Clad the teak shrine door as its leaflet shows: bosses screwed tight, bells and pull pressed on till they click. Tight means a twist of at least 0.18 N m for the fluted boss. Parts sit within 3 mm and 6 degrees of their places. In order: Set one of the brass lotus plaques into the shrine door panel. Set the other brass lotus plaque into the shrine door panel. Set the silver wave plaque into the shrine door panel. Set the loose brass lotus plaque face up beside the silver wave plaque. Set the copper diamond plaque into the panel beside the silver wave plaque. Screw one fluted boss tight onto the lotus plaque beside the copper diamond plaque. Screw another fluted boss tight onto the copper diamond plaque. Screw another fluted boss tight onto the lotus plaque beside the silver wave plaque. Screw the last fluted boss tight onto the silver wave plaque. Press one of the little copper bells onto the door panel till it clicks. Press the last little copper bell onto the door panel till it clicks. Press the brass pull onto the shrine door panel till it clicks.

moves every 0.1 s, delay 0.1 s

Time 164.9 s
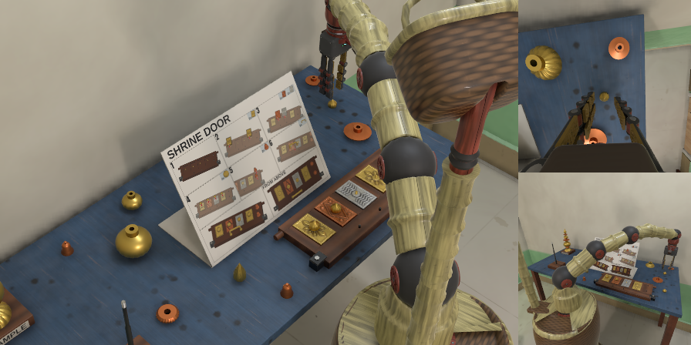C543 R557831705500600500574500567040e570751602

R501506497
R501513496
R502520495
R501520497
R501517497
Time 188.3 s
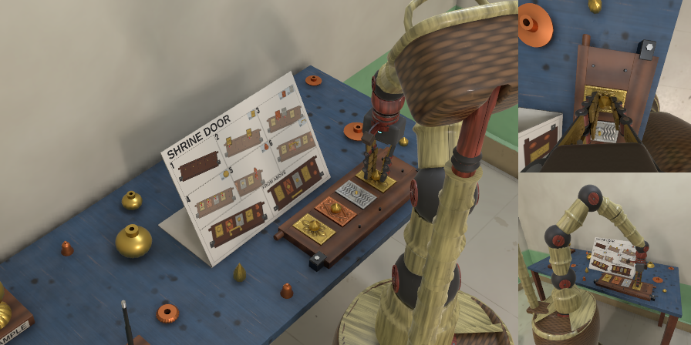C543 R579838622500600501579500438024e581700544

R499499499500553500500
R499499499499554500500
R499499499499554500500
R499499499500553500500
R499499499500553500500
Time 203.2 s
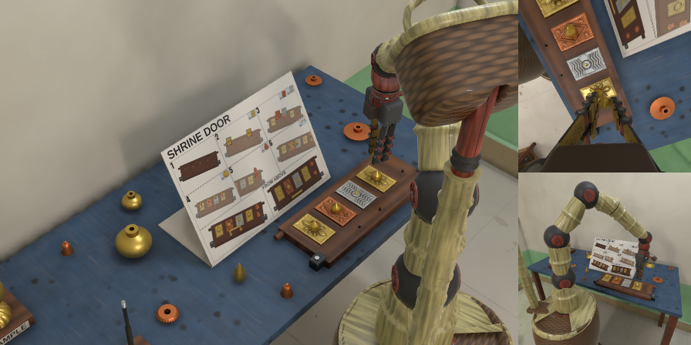C543 R576824624501600501446500584024e581697538

R478503465499452501500
R483507472499460501500
R488510481499470501500
R494511489500481501500
R498510496500490500500
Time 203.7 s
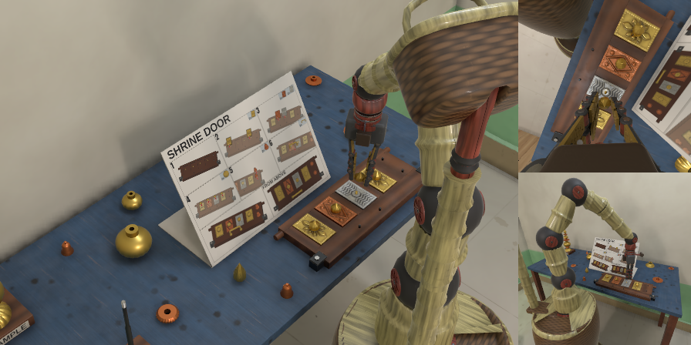C543 R565828608500600501401500517024e578695528

R501506498
R501503499
hold
R500500499
hold
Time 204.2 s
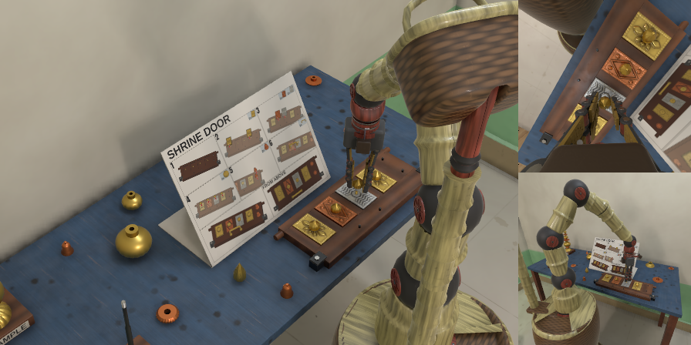C543 R565832608500600500401500512024e578696530

hold
hold
hold
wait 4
R500504499
R500509499
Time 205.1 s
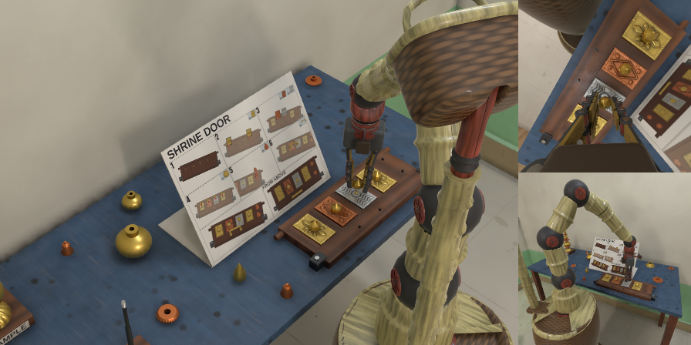C543 R565832608500600501401500512024e578696530

R500509499
R501505499
R501503498
R500502498
R500502498
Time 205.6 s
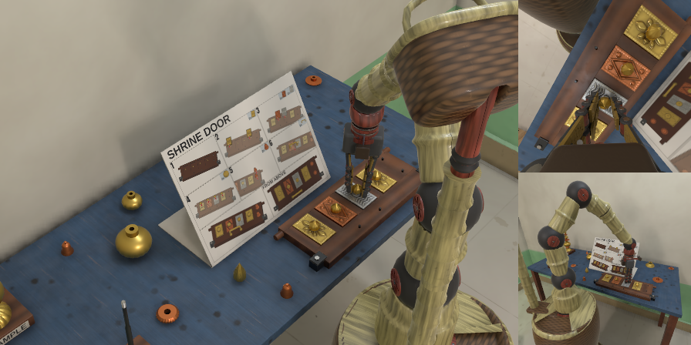C543 R565836608500600501401500512024e578697533

R501502499500504500500
R501501499500522500500
R501499500500543500500
R501499500500554500500
R501499500500556500500
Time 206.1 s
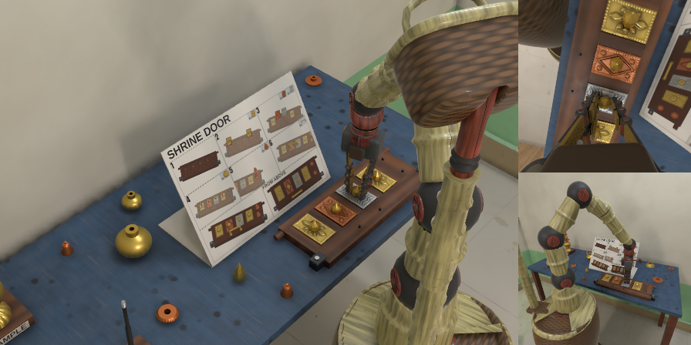C543 R564837608500600501414500550024e578697533

R501499499500556500500
R501499499500556499500
R501499499500556499500
R501499499500557500500
R501499499500556500500
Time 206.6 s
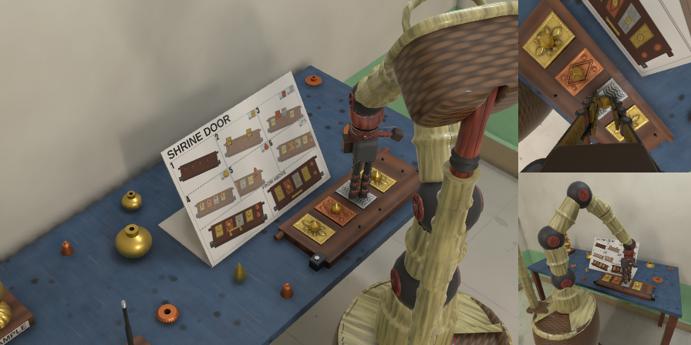C543 R564837608500600501508499600024e578697533

R501499499500556500500
R501499499499556500500
R501499499499556500500
R501499499499556499500
R501499499500556499500
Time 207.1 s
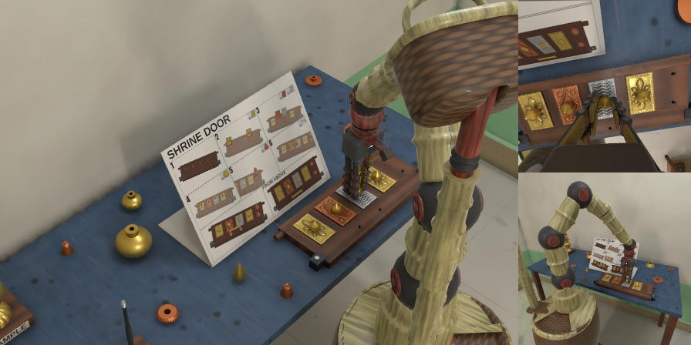C543 R565837608500600501584499555024e578697533

R501499499500556500500
R501499498500556500500
R500499498500555500500
R500499498500555500500
R500499499500556500500
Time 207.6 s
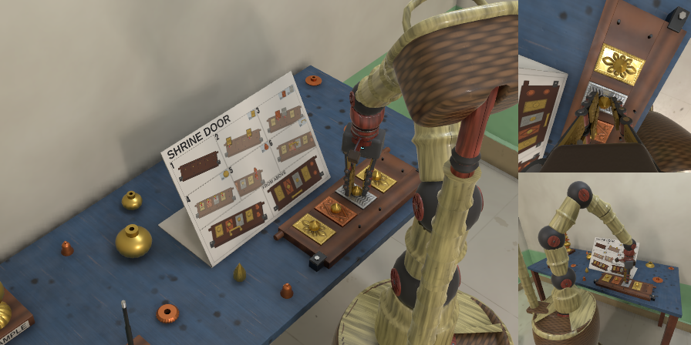C543 R565837608500600501586500449024e578697533

R500499499500556500500
R500499499500556500500
R500499499500556500500
R500499499499556500500
R500499499499556500500
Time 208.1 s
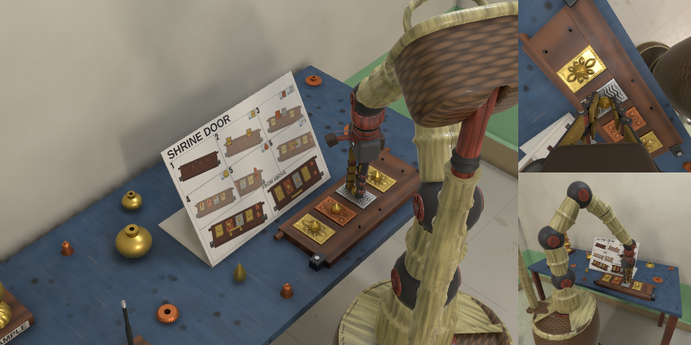C543 R565837608500600501512501401024e578697533

R500499499499556500500
R500499499500556499500
R500499499500556499500
R500499499500552500500
R500499499500533500500
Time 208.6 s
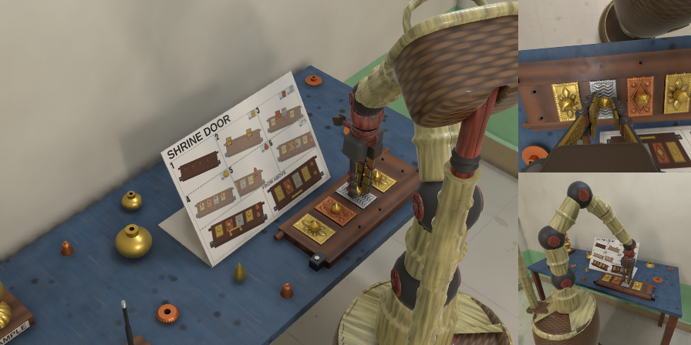C543 R565837608500600501422501437024e577697533

R500499500500513500500
hold
hold
R500499500500500500510
R500499500500500500509
hold
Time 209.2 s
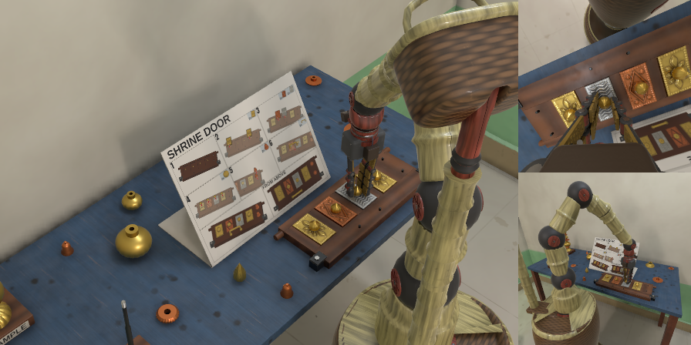C543 R565837608500600500411500454024e577697534

hold
R501499499
hold
R501498498501496500500
R500498499501478501500
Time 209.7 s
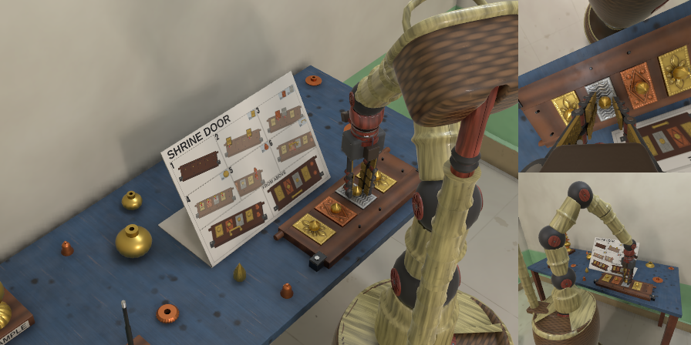C543 R565837608500600500411500454033e577697534

R500499499500458501500
R500499499500449500500
R500499499500447500500
R500498499500446500500
R501498499500446500500
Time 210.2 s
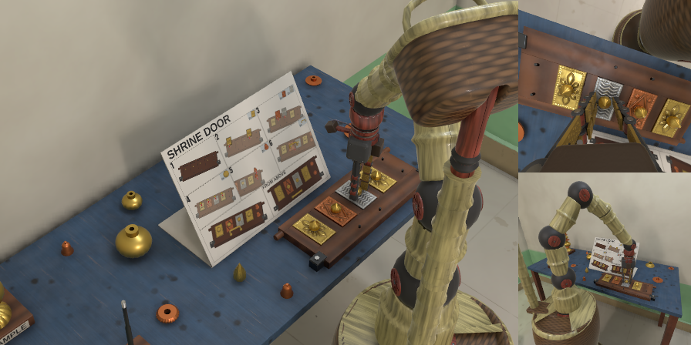C543 R565838608500600500470500405033e577697534

R501498499500447501500
R501498499500447501500
R500498499501447501500
R500499499501447500500
R500499498500446500500
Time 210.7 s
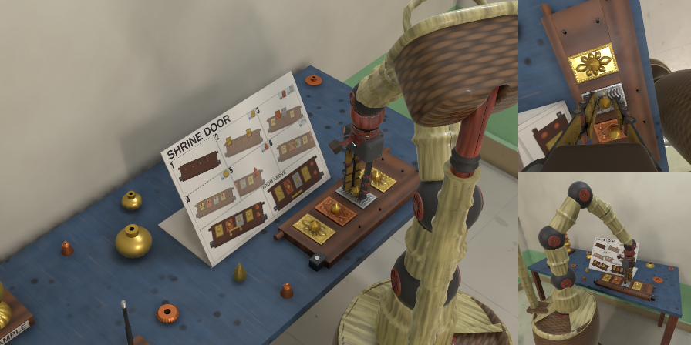C543 R565837608500600501562501421033e578697534

R500498499500446500500
R500498499500447500500
R501498499500447500500
R500499499500447500500
R500499499500447501500
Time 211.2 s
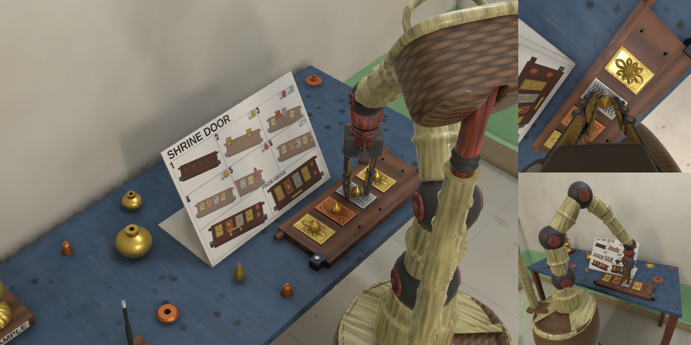C543 R565837608501600500600499507033e577697534

R500499499500447501500
R501498499501446500500
R500498499501446500500
R500498498500447500500
R500498499500447500500
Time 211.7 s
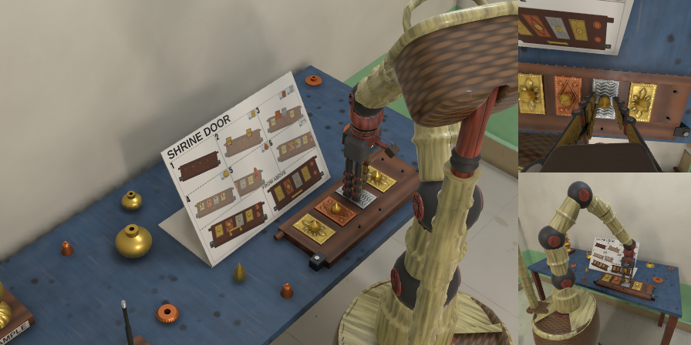C543 R565837608500600501551499586033e577697534

R500498499500447501500
R500498498500447501500
R501499498500446500500
R501499499501446500500
R500499499501447500500
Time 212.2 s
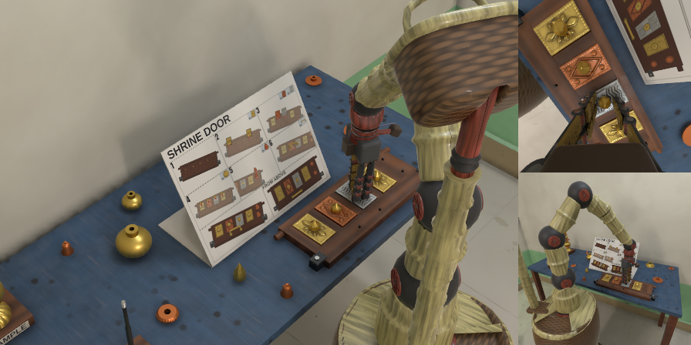C543 R565838608500600501449500586033e577697534

R500498499500447501500
R500498498500450500500
R501498499500468500500
hold
hold
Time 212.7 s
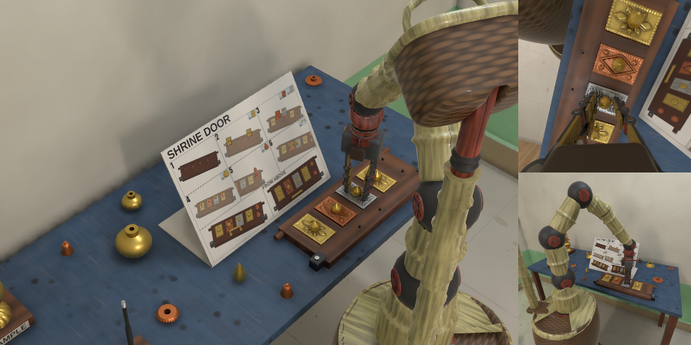C543 R565837608500600500407500535033e577697534

R500499499500500500481
hold
hold
hold
hold
hold
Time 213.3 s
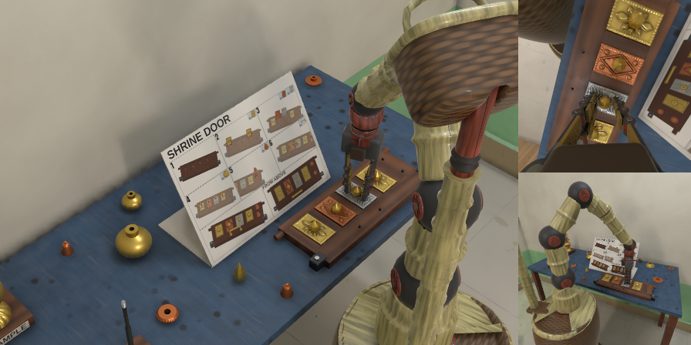C543 R565838608500600500406500535027e577697534

hold
hold
hold
hold
R501498498501504500500
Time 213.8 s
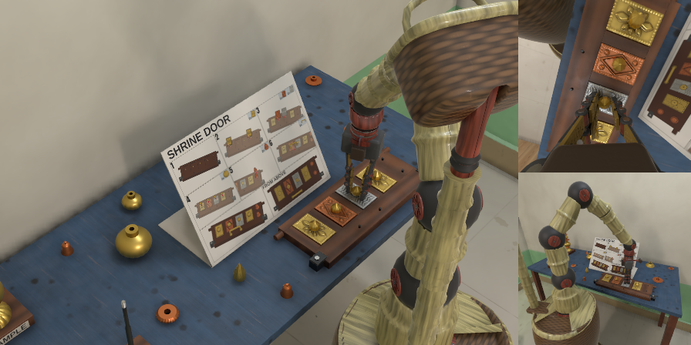C543 R565838608500600500406500535024e577697534

R501498498501522500500
R500498499500541500500
R500498499500551500500
R500498499500553500500
R500498499500554500500
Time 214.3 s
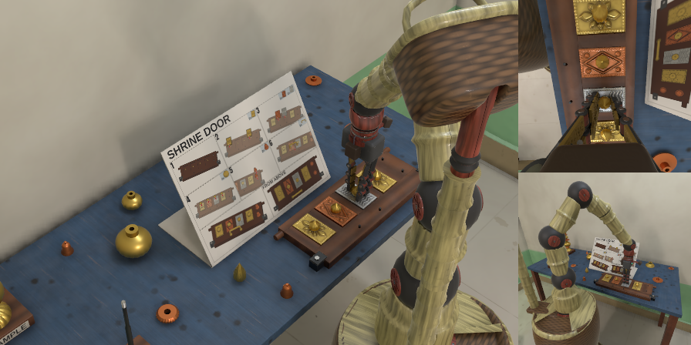C543 R565838608500600501434499575024e577697534

R500498499500554500500
R500498499500553500500
R500498499500553500500
R500498499499554500500
R500498499499554500500
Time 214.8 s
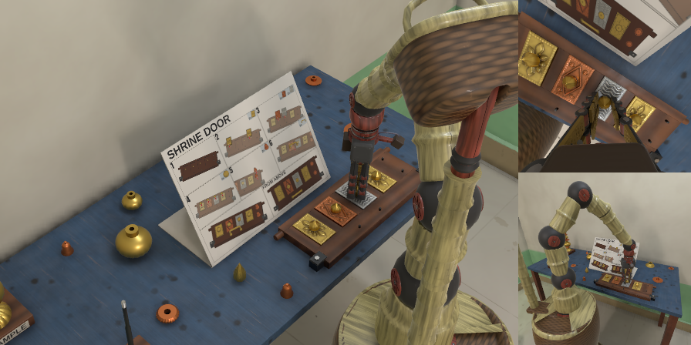C543 R565838608500600501534499594024e577697534

R500498499500553500500
R500498499500553500500
R500498499500554500500
R500498499500554500500
R500498499500553500500
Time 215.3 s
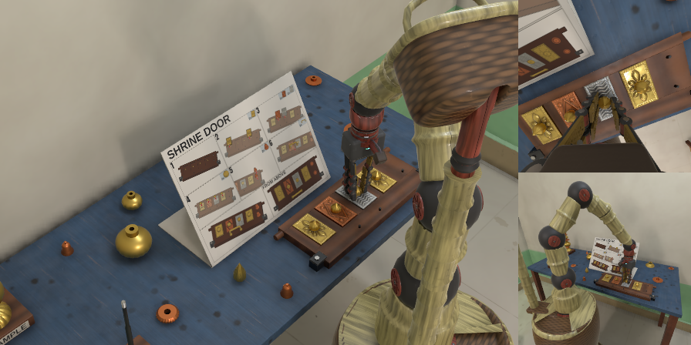C543 R565838608500600501597500524024e577697534

R500498499500553500500
R500498499500553500500
R500498499499554500500
R501498499499554500500
R501498499500553500500
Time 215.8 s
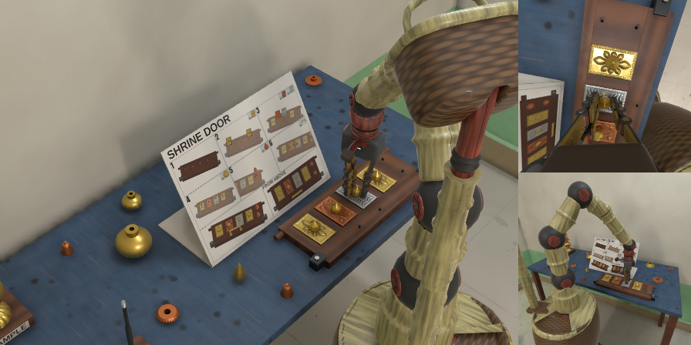C543 R565838608500600501581500441024e577697534

R501498499500553499500
R501498499500554499500
R501498499500554499500
R501498499500553500500
R501498499500553500500
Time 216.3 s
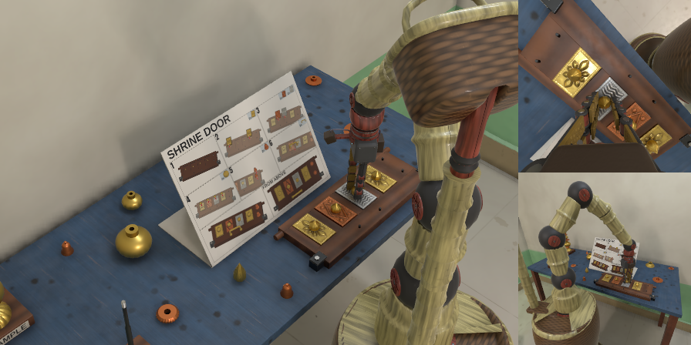C543 R565838608500600501487501401024e577697534

R501498499499553500500
R501498499499554500500
R501499499500550500500
R501499499500532500500
hold
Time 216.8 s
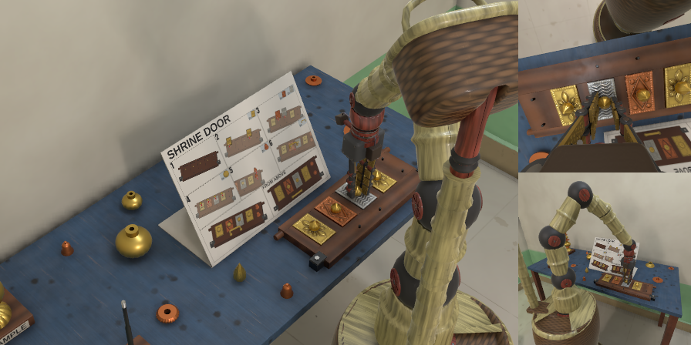C543 R565838608500600501417500444024e577697534

R501499499500502500500
hold
hold
R501498499500500500510
R501498499500500500509
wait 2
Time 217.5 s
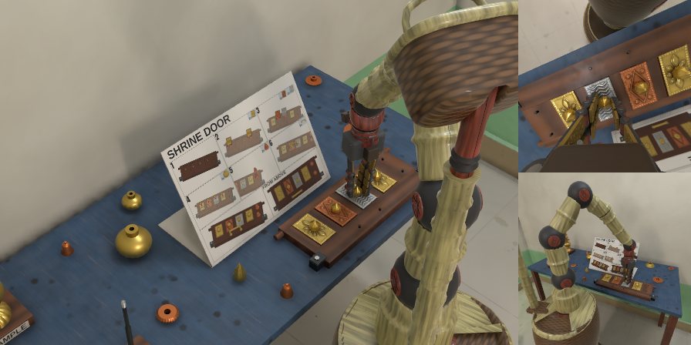C543 R565838608500600501411500454024e577697534

hold
hold
R500499498500496500500
R500499498500478500500
R500499499500458500500
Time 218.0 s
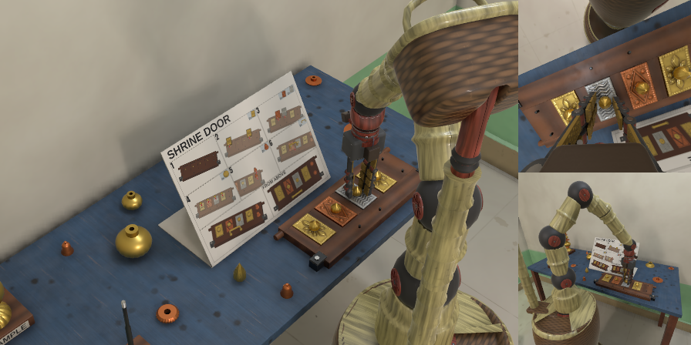C543 R565838608500600501412500453033e578697534

R500499499500448500500
R500499499500447500500
R500499499500447500500
R500499499500446501500
R500499499500446501500
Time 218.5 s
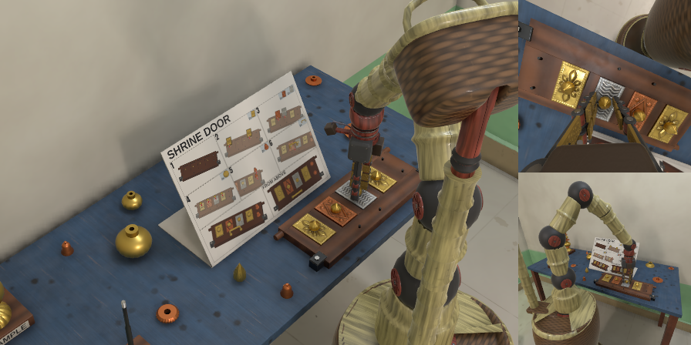C543 R565838608500600501479501402033e577697534

R501499499500447500500
R501499499500447500500
R500499499500447501500
R500499498500447501500
R500499498500446500500
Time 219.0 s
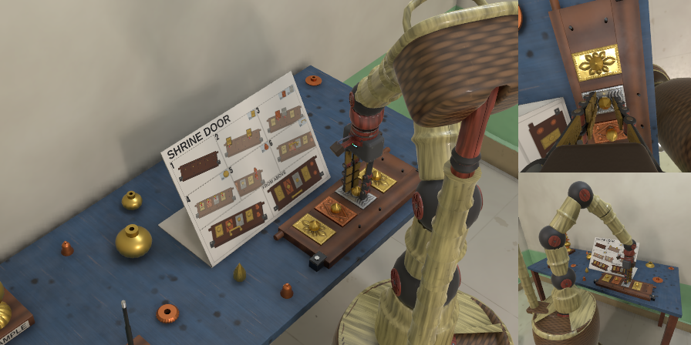C543 R565838608500600501569500428033e577697534

R500499498500446500500
R500499499500447500500
R500499499500447500500
R500499499500446500500
R500499498500446500500
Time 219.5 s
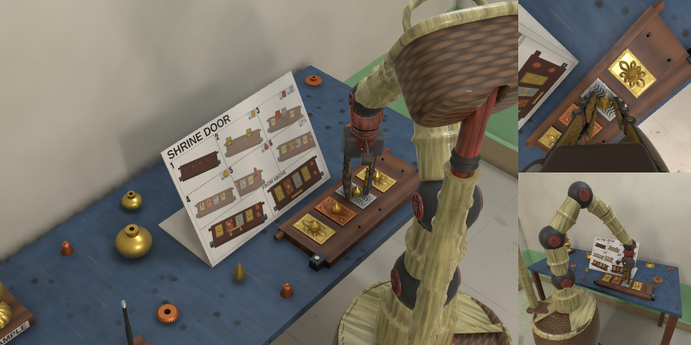C543 R565838608500600501599499516033e577697534

R501499498500447500500
R500499499500447500500
R500499499500446501500
R500499499500446501500
R500499499500447500500
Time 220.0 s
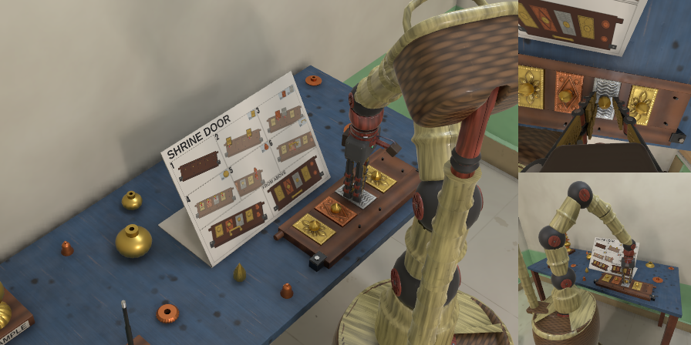C543 R565838608500600501542499591033e577697534

R500499499500447500500
R500499499500446500500
R500499498500446500500
R500499498500447501500
R500499498500447501500
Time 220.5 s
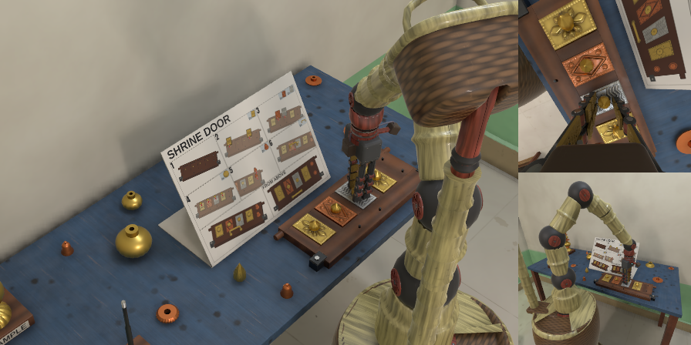C543 R565838608501600501449500586033e577697534

R501499499501450501500
R501499499501468500500
R501499499500488500500
R500499499500498500500
R500499499500500500481
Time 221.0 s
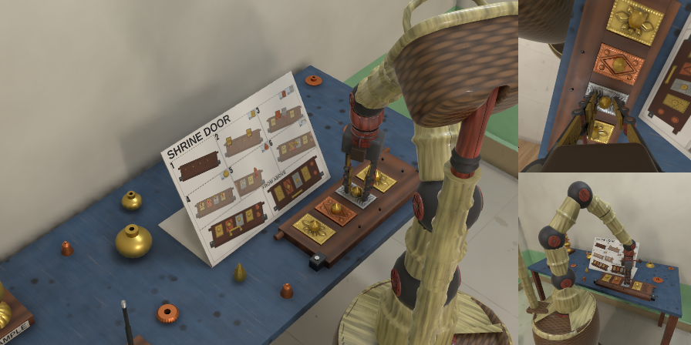C543 R565838608500600501406500535033e577697534

hold
hold
hold
hold
hold
hold
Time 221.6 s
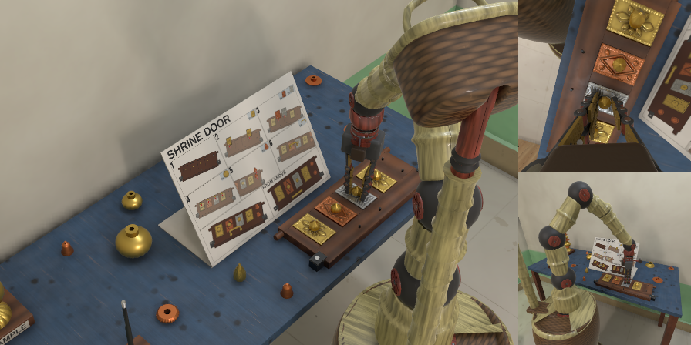C543 R564838608500600501406500535025e577697534

hold
hold
hold
R501498499500504500500
R501499499500522500500
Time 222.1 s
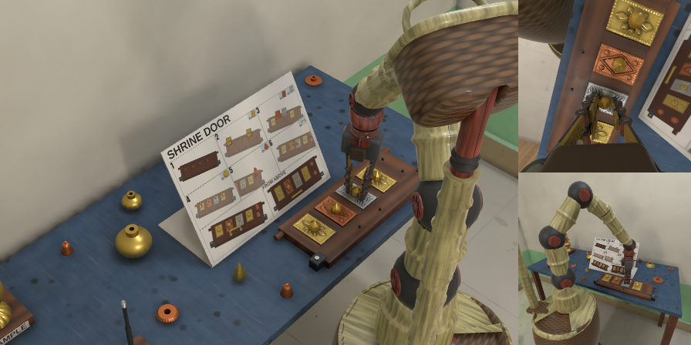C543 R564838608500600501406500535024e577697534

R501499499500541500500
R501499499500551500500
R501499499500554500500
R501499499500554500500
R501499499500554500500
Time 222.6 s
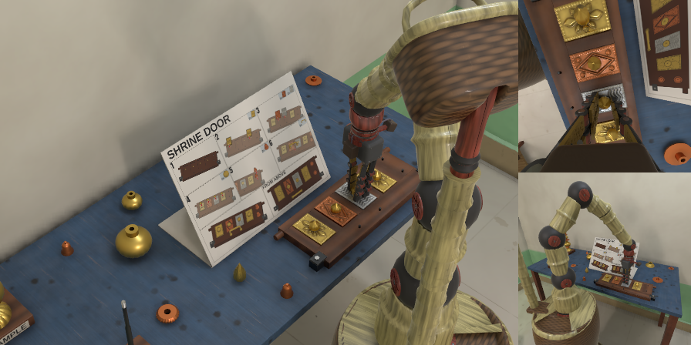C543 R564838608500600501450499587024e577697534

R501499499500554500500
R500499499500554500500
R500499499499553500500
R500499499499553500500
R501499499499554500500
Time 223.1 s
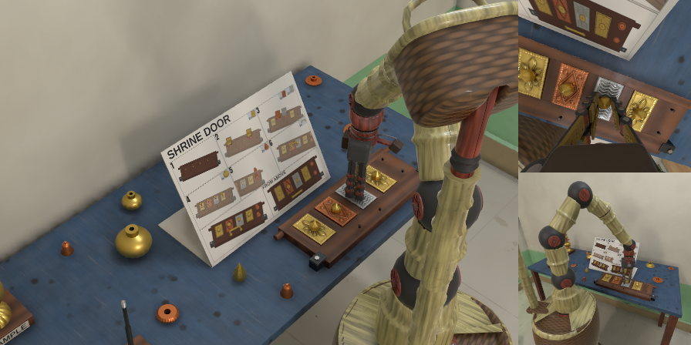C543 R565838608500600501543499590024e577697534

R501499499499554500500
R501499499499554500500
R500499499499554500500
R500499499499554500500
R500499499500554500500
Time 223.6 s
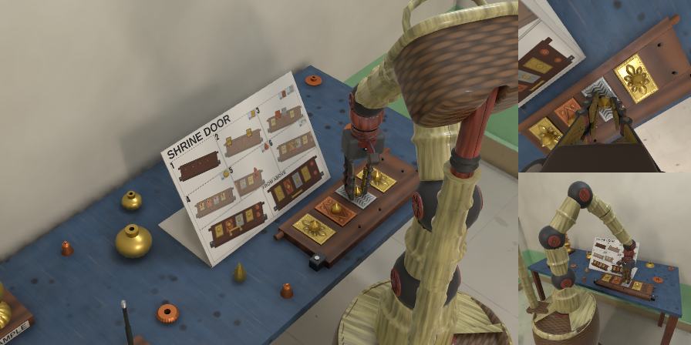C543 R565838608500600501599499515024e577697534

R500499499500554500500
R500499499500554500500
R500499499499553500500
R500499499499553500500e499503501
R500500499499554500500
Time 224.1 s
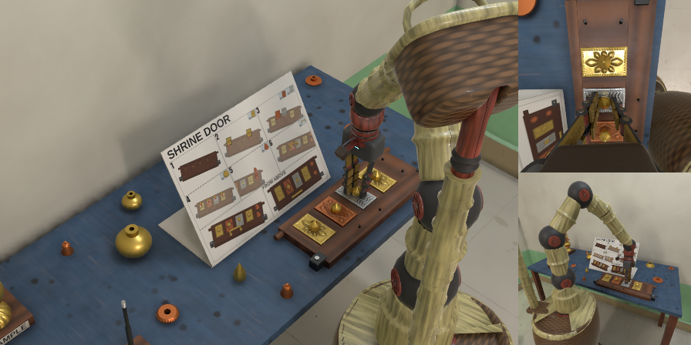C543 R565838608500600501568501427024e577697534

R500500499499554500500
R500500499499554500500
R501500499499554500500
R501500499500554500500
R501500499500554500500
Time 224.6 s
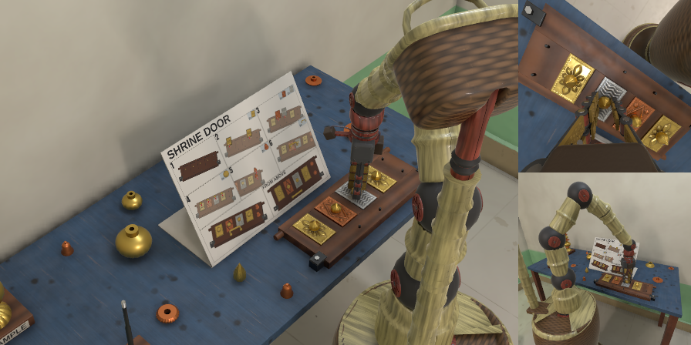C543 R565838608500600501469501405024e577698534

R500500499500553500500
R500500499500550500500
R501500499500532500500
hold
R501500499500502500500
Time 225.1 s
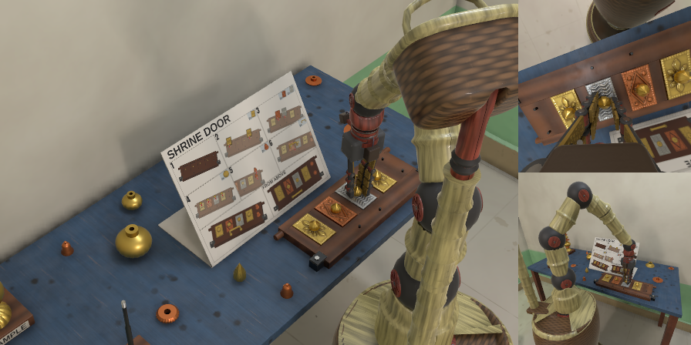C543 R565838608500600501412501452024e577697533

hold
hold
R501500499500500500510
R501500499500500500509
hold
hold
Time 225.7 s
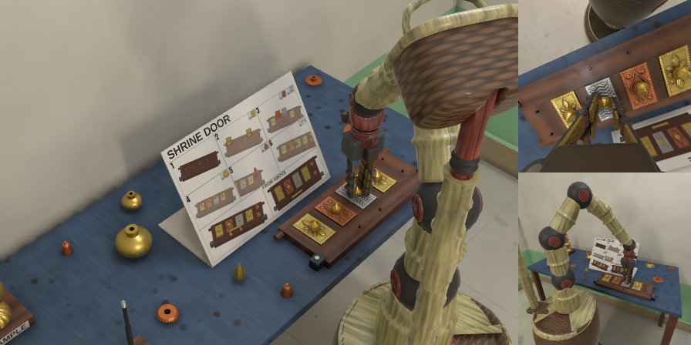C543 R565838608500600501411501454025e577697533

hold
hold
R500500499500496500500
R500500499500478500500
R500500499500458500500
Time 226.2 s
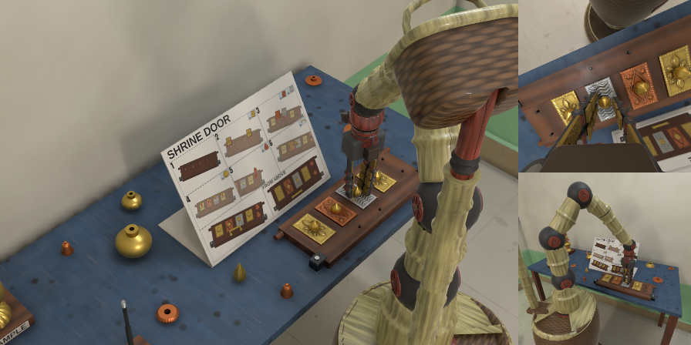C543 R565838608500600501412501453033e577697533

R500500499500447500500
R500500499500446501500
R500500499499446501500
R501500498500446500500
R500500499500446500500
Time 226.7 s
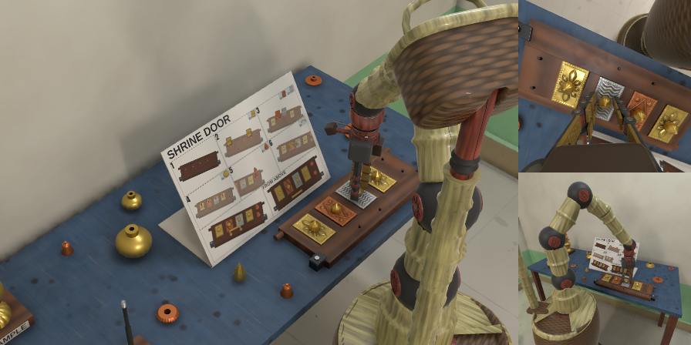C543 R565838608500600501479501402033e577698534

R500500499500447501500
R500500499499447501500
R500500498499446500500
R500500498500446500500
R500500498500446500500
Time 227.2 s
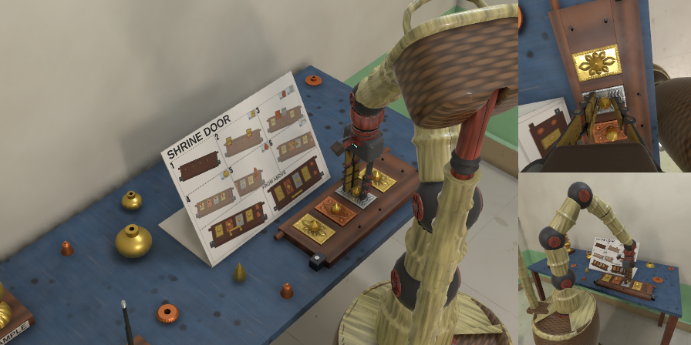C543 R565838608500600501576500435033e577698534

R500500498500446500500
R500500499499446500500
R501500498499447500500
R500500499500447500500
R500500498500446500500
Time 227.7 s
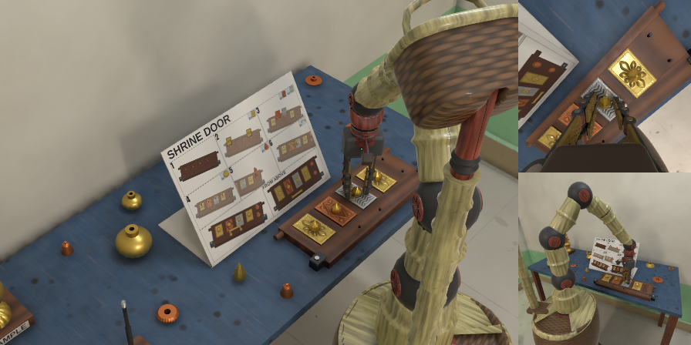C543 R565838608500600501599500516033e577698534

R500500499500446500500
R500500499500446500500
R500500499500447500500
R500500498500447500500
R501500498500446500500
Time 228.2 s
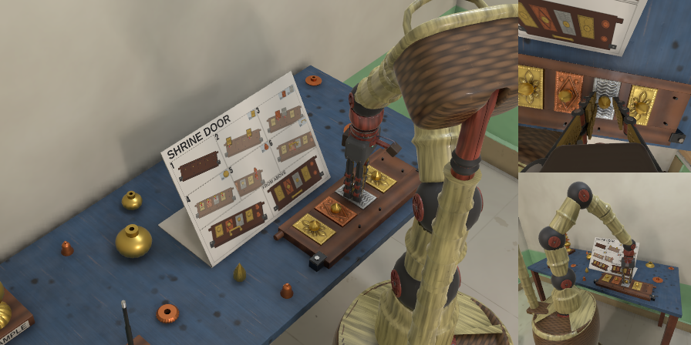C543 R564838608500600501542499591033e577698534

R500500499500446501500
R501500499500447500500
R500500499500447500500
R500500498500446500500
R500500498500446500500
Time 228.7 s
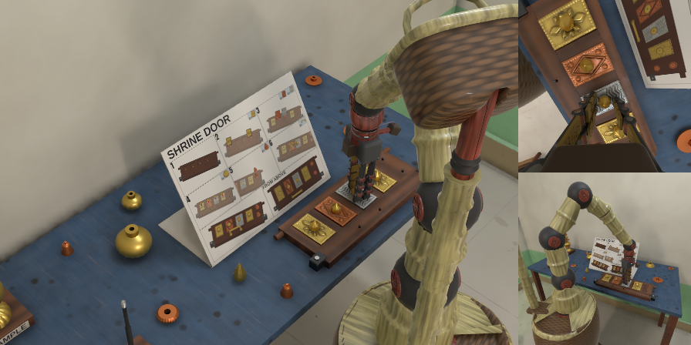C543 R565838608500600501449499586033e577698534

R500500497500450500500
R500500498500468501481
R500500498
R500500499500498500500
hold
